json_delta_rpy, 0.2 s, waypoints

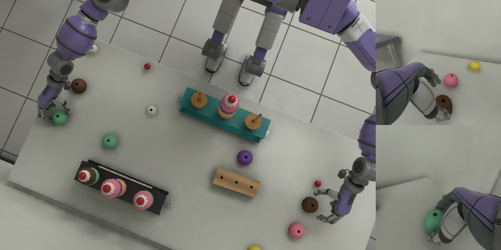R 654 -521 760, 41 40 -82, 71 -71 0, 54, tips 15 12 124, 24 79 126, 6 81 126, -10 40 66. L 607 466 813, 28 -50 -82, -87 -50 1, 65, tips 15 -7 125, 24 -87 125, 6 -88 125, -10 -40 66. Base. Camera 695 16 2256, -12 -5 -99, -37 93 0

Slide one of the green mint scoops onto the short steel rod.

{"right": {"position": {"x": 0.2, "y": -0.9, "z": -0.3}, "grip": 0.38, "thumb": {"thumb_x": 1.0, "thumb_y": 10.4, "thumb_z": -1.0}, "index": {"index_x": -0.1, "index_y": -3.1, "index_z": -0.1}, "middle": {"middle_x": -0.2, "middle_y": -5.8, "middle_z": -1.0}, "ring": {"ring_x": 0.0, "ring_y": 1.0, "ring_z": -2.0}}, "left": {"position": {"x": 0.5, "y": 0.0, "z": -0.2}, "rotation": {"roll": -0.1, "pitch": 0.0, "yaw": -0.2}, "thumb": {"thumb_x": 0.0, "thumb_y": 0.2, "thumb_z": 0.0}, "index": {"index_x": 0.0, "index_y": -0.1, "index_z": 0.0}, "middle": {"middle_x": 0.0, "middle_y": -0.1, "middle_z": 0.0}, "ring": {"ring_x": 0.0, "ring_y": -0.1, "ring_z": -0.6}}, "base": {"forward": 0.0, "left": -0.1, "turn_left": 0.0}}
